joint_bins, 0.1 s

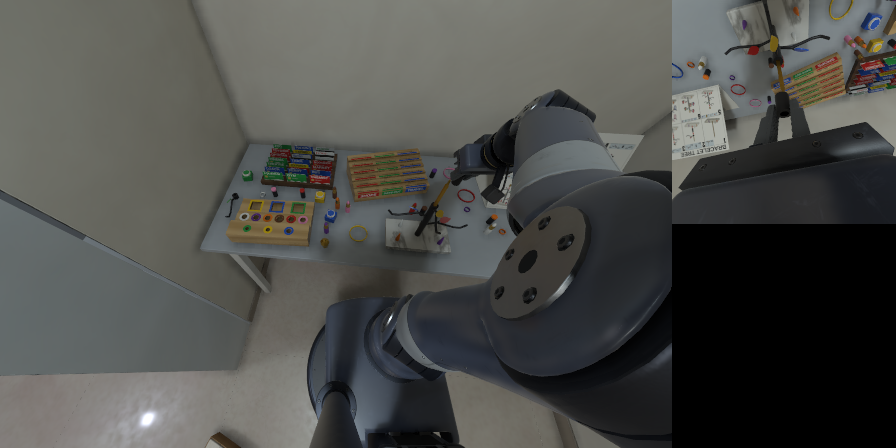R joints 33 -2 104 17 56 141, 396 -153 353, 45 -1 -89, 1 100 0, 19. Torso joints 510. Base. Camera 10 152 742, 54 -1 -84, -1 -100 0

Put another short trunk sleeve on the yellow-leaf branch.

125 133 125 128 126 128 30 128 128 128 128
